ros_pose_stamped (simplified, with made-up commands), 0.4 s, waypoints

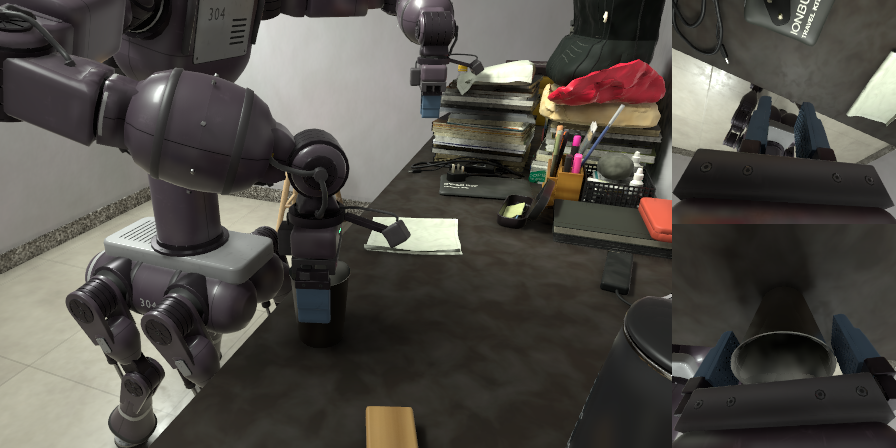R 589 -437 821, 1 0 -100, 29 -96 0, 94. L 590 191 937, 0 0 -100, 30 -95 0, 28. Camera 823 -959 1172, -34 85 -41, 93 37 0
right_pose: {position: {x: 0.5891, y: -0.4372, z: 0.8213}, orientation: {x: 0.989, y: 0.147, z: 0.005, w: 0.000}}
right_gripper: {position: 0.0940}
left_pose: {position: {x: 0.5902, y: 0.1915, z: 0.9373}, orientation: {x: 0.988, y: 0.152, z: 0.002, w: 0.000}}
left_gripper: {position: 0.0282}

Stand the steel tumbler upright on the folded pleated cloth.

right_pose: {position: {x: 0.5893, y: -0.4370, z: 0.8209}, orientation: {x: 0.989, y: 0.146, z: 0.005, w: 0.001}}
right_gripper: {position: 0.0890}
left_pose: {position: {x: 0.5901, y: 0.1916, z: 0.9372}, orientation: {x: 0.988, y: 0.152, z: 0.002, w: 0.000}}
